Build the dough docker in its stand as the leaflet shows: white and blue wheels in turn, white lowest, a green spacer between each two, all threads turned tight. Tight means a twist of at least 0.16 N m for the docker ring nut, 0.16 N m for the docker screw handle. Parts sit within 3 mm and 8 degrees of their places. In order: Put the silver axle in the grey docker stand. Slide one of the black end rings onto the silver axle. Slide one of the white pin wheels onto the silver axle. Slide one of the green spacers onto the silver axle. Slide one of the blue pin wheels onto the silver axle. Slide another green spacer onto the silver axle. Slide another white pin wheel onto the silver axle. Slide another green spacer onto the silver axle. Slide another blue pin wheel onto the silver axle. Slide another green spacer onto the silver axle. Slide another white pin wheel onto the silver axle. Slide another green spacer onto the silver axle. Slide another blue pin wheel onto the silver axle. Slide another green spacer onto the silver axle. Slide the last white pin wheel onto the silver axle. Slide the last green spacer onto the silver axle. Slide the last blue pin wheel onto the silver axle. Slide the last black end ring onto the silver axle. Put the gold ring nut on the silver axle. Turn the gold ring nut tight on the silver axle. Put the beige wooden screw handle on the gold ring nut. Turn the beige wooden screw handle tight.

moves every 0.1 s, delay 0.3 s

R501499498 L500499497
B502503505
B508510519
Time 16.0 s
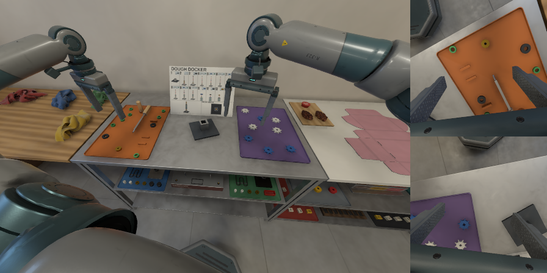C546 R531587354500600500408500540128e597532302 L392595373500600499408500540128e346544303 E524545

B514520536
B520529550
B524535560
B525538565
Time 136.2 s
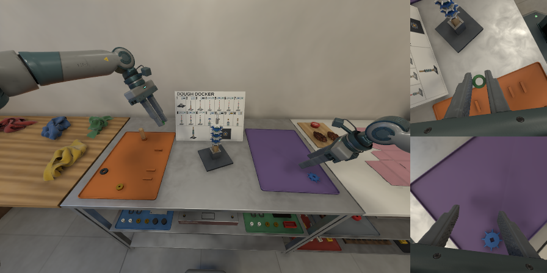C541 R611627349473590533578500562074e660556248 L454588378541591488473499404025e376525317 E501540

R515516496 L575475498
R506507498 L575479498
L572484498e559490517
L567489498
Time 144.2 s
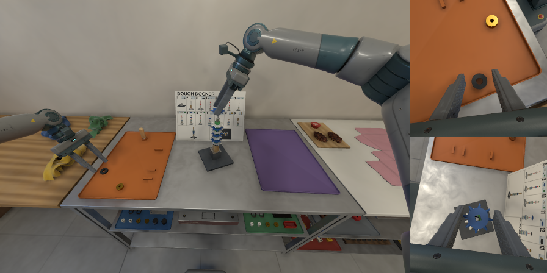C541 R506575379458591502504500600057e599524322 L370637354541590489473500404052e339552280 E501540

hold
hold
hold
R502501498 L501503499
R503503498 L502509499
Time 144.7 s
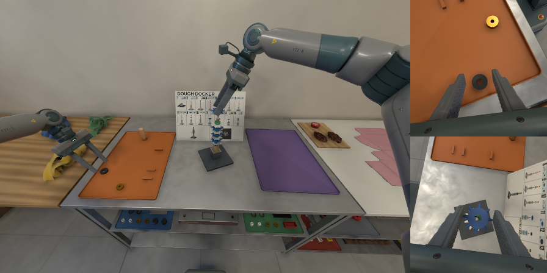C541 R506575379458591502503500600057e599524322 L370637354541590489473500404052e339552280 E501540

R503507498 L502516500
R503511498 L502520500
R502515498 L501520500
R502517499 L501516499
R502520498 L501510499
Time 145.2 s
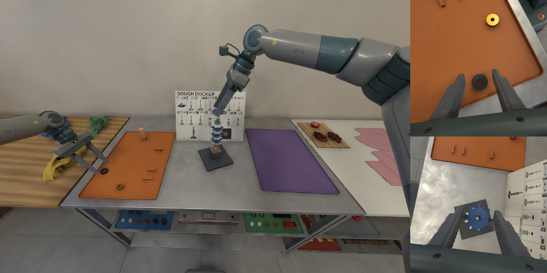C541 R506577378458591502503500600057e600526322 L371641354541590489473500404052e339553281 E501540

R502521498 L501505499
R501518499 L501502499
R501512499
R501506499
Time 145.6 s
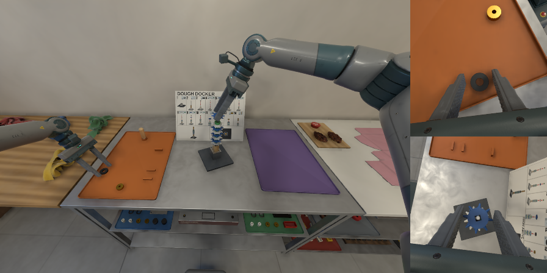C541 R507583378458591502503500600057e601529322 L371647354541590489473500404052e340555282 E501540

hold
hold
hold
hold
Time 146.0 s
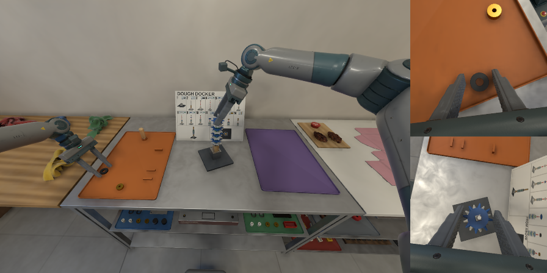C541 R507588378458591502503500600057e601531323 L371647354541590489473500404052e340555282 E501540

hold
R502500499
R503500499
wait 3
R501500499500499500517 L501499499500500501479
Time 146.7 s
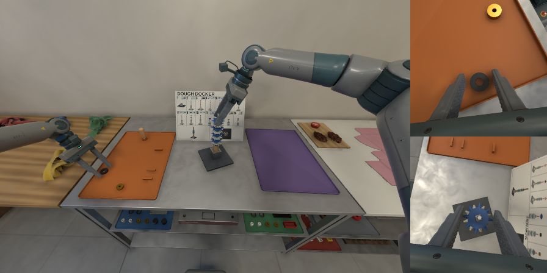C541 R507588379458591502504500600057e601531323 L371647355541590489473500404052e340555282 E501540

hold
hold
L501499499500501500500
R502499498
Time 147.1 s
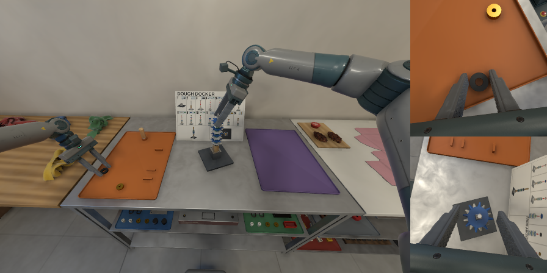C541 R507588379458591501503500600074e601531323 L371647355541591489473500404035e340555282 E501540

R507497498 L501499499500500500495
R514495497500501500500
R527492492500502500500 L502493499
R540491485500503500500 L505486499
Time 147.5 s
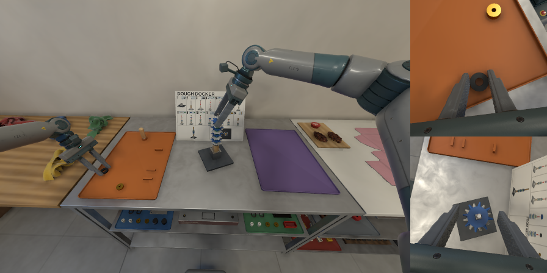C541 R508588378458591501503500600074e602531323 L371647354541591488472500404035e340555282 E501540

R551493473500504500500e546497470 L513472501
R555497461500506500500 L522460502
R551502453500507500500 L535450505e504480505
R542506452500507500500 L546446506e507478510
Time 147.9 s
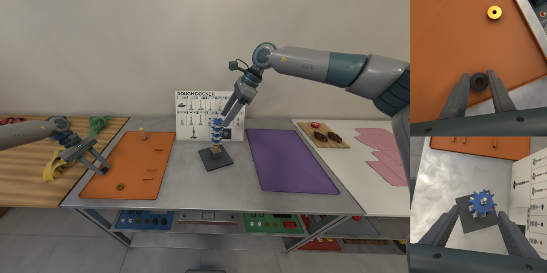C541 R519586374458591503506500600074e613531316 L372644354541591488473500404035e340554281 E501540

R530507461 L556448508e511477516
R520506473499503500500 L562451509e514478520
R510503485 L565455510e517479524
L567457510e520476526
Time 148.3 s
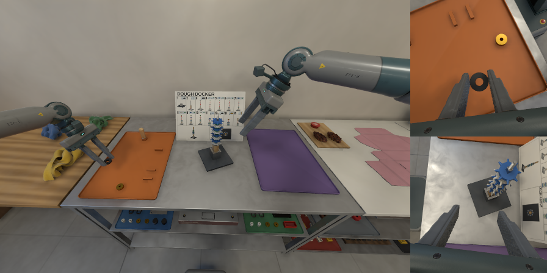C541 R534587359458591507514498599074e629531302 L386626357540591489473500404035e340547284 E501540

L568458510
L570459510
L571461510
L571462510e534476534
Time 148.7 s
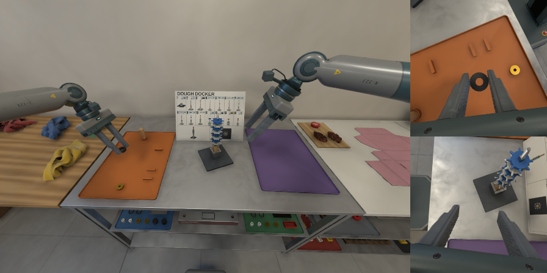C541 R536588356458591507515499599074e632532299 L408612361540591488473500404035e347539291 E501540

L572463510e538474534
L572464510e542474534
L573466511e545477534
L573467511e548478533
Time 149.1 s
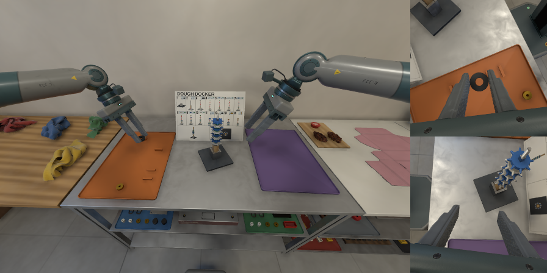C541 R536588356458591507515500599074e632532299 L433599365540591488473499404035e358530302 E501540

L573468511e551480532
L573469510e554480530
L574471511e558481528
R500499498 L575473511e561484527
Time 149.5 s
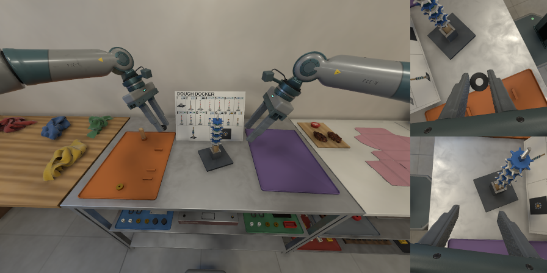C541 R536588356458591507515500599074e632532299 L458587369540591488473499404035e374522314 E501540

L576477511e564488525
L575481511e566492523
L571487510e564496520
L563491509501500499500e559499517
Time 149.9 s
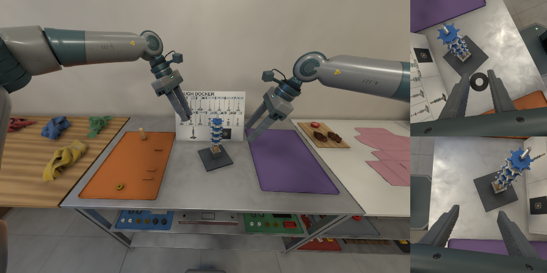C541 R536588355458591507515500599074e632532299 L483578373540591488472499404035e394515323 E501540

L548496507
L532499504
L517500501
L506499500
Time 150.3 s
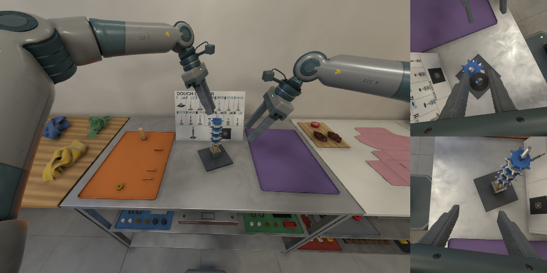C541 R536588355458591507515500599074e631532299 L506575377540591488472499404035e414513328 E501540

hold
L499499499
hold
hold
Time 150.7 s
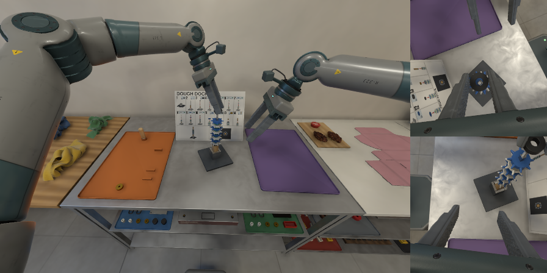C541 R536588355458591507515500599074e632532299 L510575378541591488472500404035e418514329 E501540

hold
hold
R497499499 L497499498
L496499498
R497499499
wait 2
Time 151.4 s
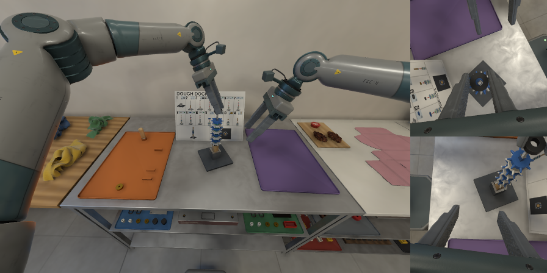C541 R536588355458591507515500599074e632532299 L510575378541591488472500404035e418514329 E501540

hold
L499501499
L499503500
L499508500
L499512499
L498515499
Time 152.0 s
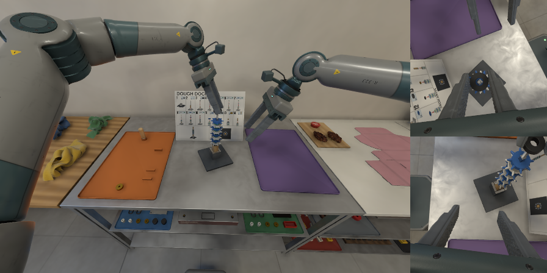C541 R536588355458591507515500599074e631532299 L510575378541591488472500404035e417514329 E501540

L498516499
L498516499
L499515499
L499512498
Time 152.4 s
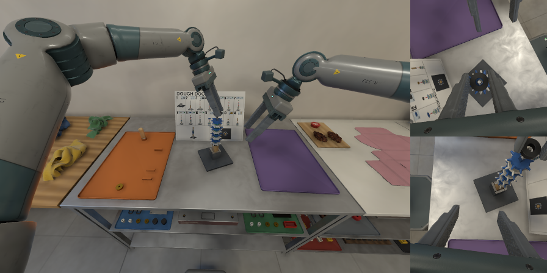C541 R536588355458591507515500599074e631532299 L510579378541591488472500404035e417516330 E501540

L499509498
hold
hold
hold
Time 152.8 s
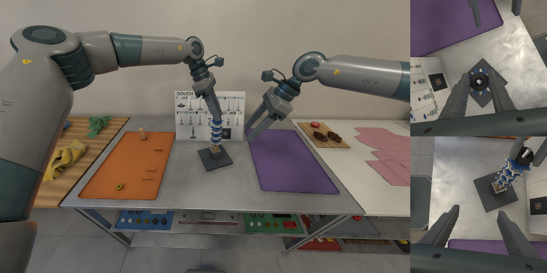C541 R536588355458591507515500599074e631532299 L510585378541591488472500404035e416519331 E501540

L499499499500500500513
hold
L499499499
hold
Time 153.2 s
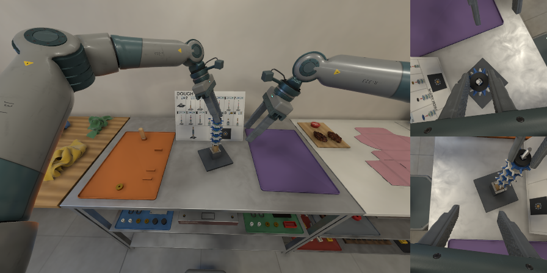C541 R536588355458591507515500599074e631532299 L510585378541591488472500404038e416519331 E501540

L498499499
L492498501
L484496503500499500500
L467495506501496501500e480497495
L452496508501492502500e469494490
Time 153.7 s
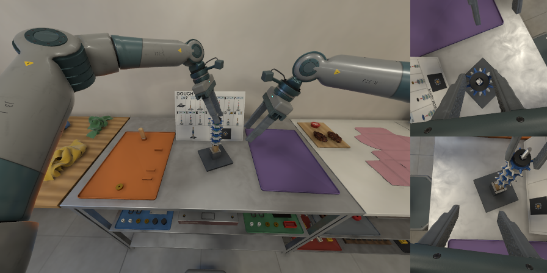C541 R536588355458591507515500599074e631532299 L509586378541591488472500404048e416519331 E501540

L436501509501486504500e458492485
L426508507501480505500e451491480
L421515503500476507500e448490475
L419521497500473508500e450490473
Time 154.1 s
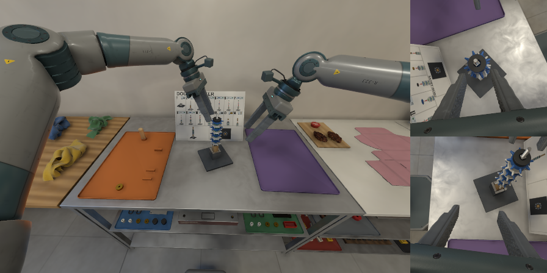C541 R536588355458591507515500599074e631532299 L495585381539592492481500402048e406517328 E501540

L421525491499471508500e453491472
L422528486499470508500e455494471
L424530480498470508500e454504472
L426532475497471508500e452517474
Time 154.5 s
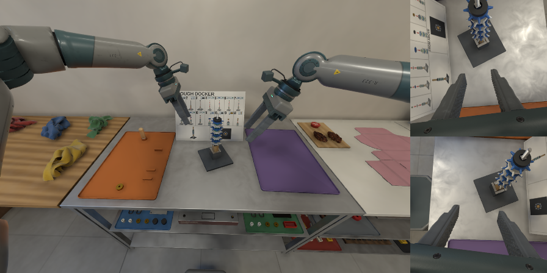C541 R536588355458591507515500599074e632532299 L468592381532595504512500401048e387513318 E501540

L429533470496471508500e450528475
L431534466495471508500e452530474
L434535461495470508500e455533473
L437536457495470507500e457534470
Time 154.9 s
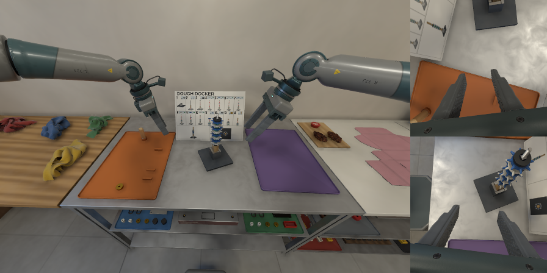C541 R536588355458591507515500599074e632532299 L443602374521597510546500411048e370516308 E501540

L441537452494470506500e459536468
L444537450493470506500e462537467
L449539447493471505500e466537466
R500499499 L453540446493472505500
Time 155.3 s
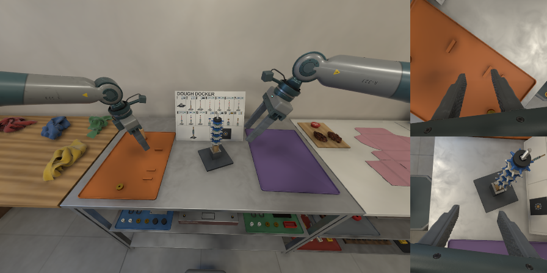C541 R536588356458591507515500599074e632532299 L420615360509599510574500433048e353528297 E501540

L461540449494476504500e474532467
L469537455494480503500e479532472
L479530467496487501500
L487522478497492501500
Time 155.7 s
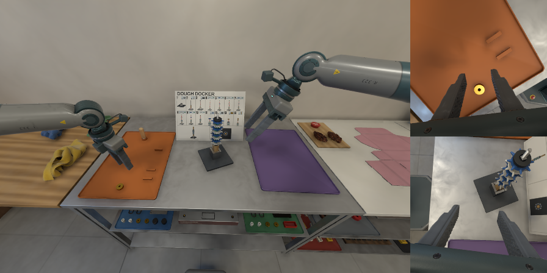C541 R536588356458591507515500599074e632532300 L404629342502600504592500461048e342540284 E501540

L495512489
hold
hold
hold
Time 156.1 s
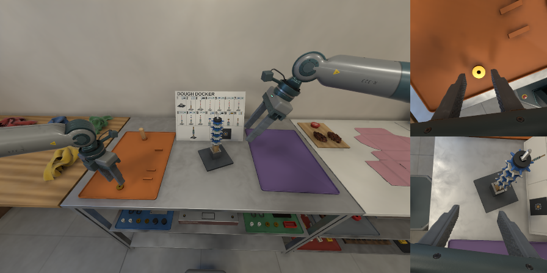C541 R536588356458591507515500599074e632532300 L398639333500600500596500473048e338548278 E501540

hold
L500499499
hold
L501499499
L502499499
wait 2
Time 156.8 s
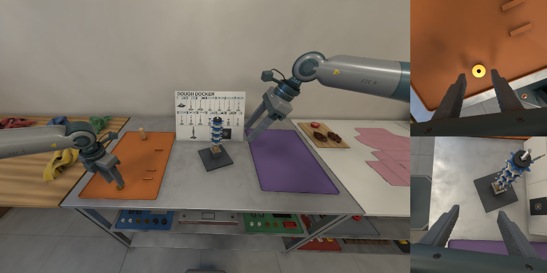C541 R536588356458591507515500599074e632532300 L398639333500600500596500473048e338548278 E501540

hold
L501503500501500500497
L501509500
L501516501
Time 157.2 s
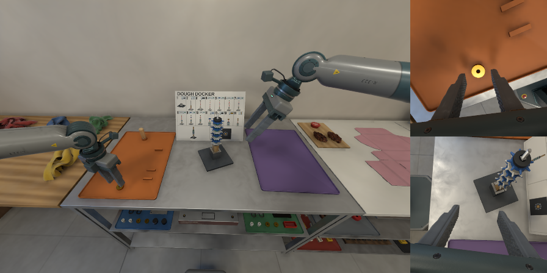C541 R536588356458591507515500599074e632532300 L398639333500600500596500473048e338548278 E501540

L500521501
L500520501
L501517499
L501511499
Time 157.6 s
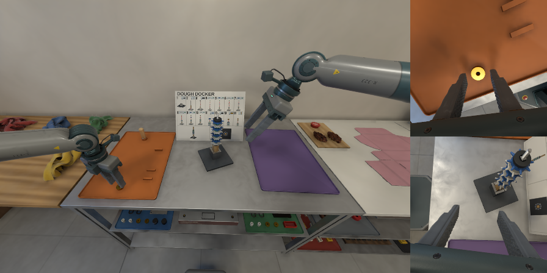C541 R536588356458591507515500599074e632532300 L398644334500600500596500473045e338549280 E501540

L501506499
hold
hold
L500500499500500500477
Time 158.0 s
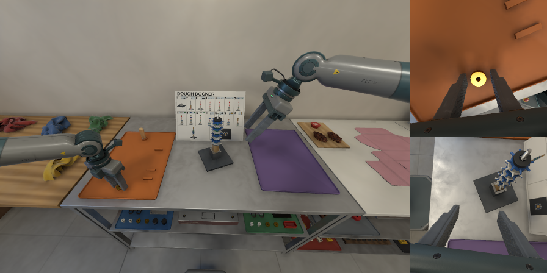C541 R536588356458591507515500599074e632532300 L398649334500600500596500473045e339551281 E501540

hold
L500500499
hold
L500500499500500500492
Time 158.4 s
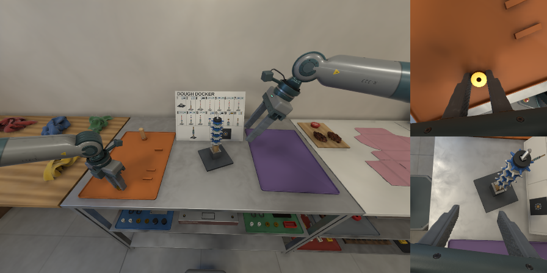C541 R536588356458591507515500599074e632532300 L398649334500600500596500473029e339551281 E501540

hold
L500499499
L501494499
L503485500500498500500
L510471503500494500500e504486506
L519458506500489500500e508480512
L531449511500483500500e515475523
L541444515500476500500e523470532
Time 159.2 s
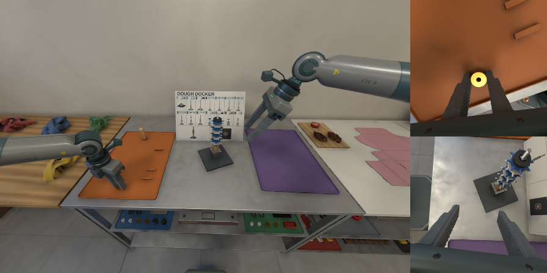C541 R536588356458591507515500599074e632532300 L399646334500600500597500474029e339550281 E501540

L550445518500472500500e531465540
L555447520500469500500
L558450521500469500500
L560452522500468499500
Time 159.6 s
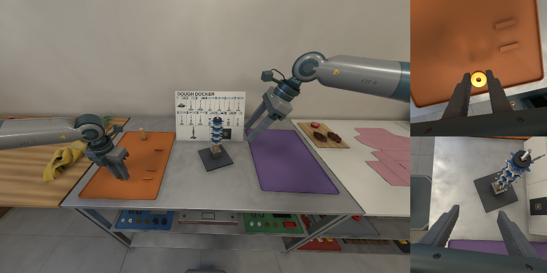C541 R536588356458591507515500599074e632532300 L410629338500600501600500496029e345540290 E501540

L561455522500468499500
L562457523500468499500e553465538
L563459523500468500500
L564459523500468500500
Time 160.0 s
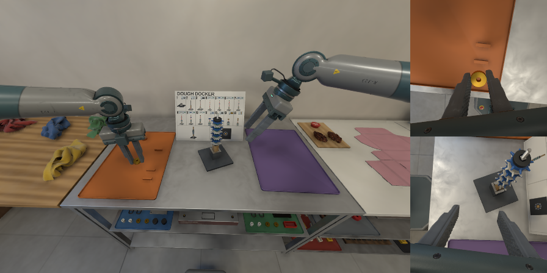C541 R536588356458591507515500599074e632532300 L429612346500600500594500533029e360528304 E501540

L565461523501468499500
L565461524501468499500
L565464524501468499500e566473522
L566465524500468499500
